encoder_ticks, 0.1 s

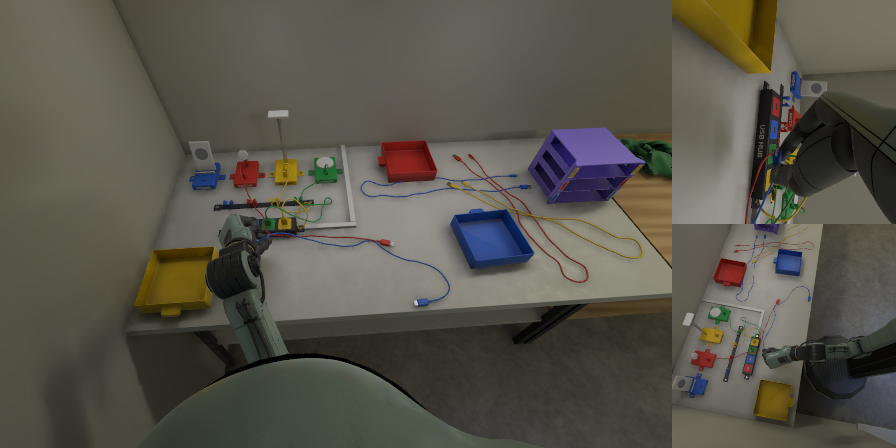R joints -12 2 129 -16 -75 -43, 600 19 77, 43 -57 -70, 82 57 3, 0, tips 18 44 148, 21 71 150, 8 54 76, -13 51 67. Torso joints 547. Base. Head -17 51. Camera 102 -22 720, 60 -18 -78, -29 -96 0
1916,2069,3512,1861,1190,1561,0,18,44,148,21,71,150,8,54,76,-13,51,67,547,0,0,2048,1854,2634

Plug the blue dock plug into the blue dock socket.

1888,2110,3465,1903,1196,1541,0,21,58,144,23,56,145,8,53,76,-13,51,67,547,0,0,2048,1855,2633
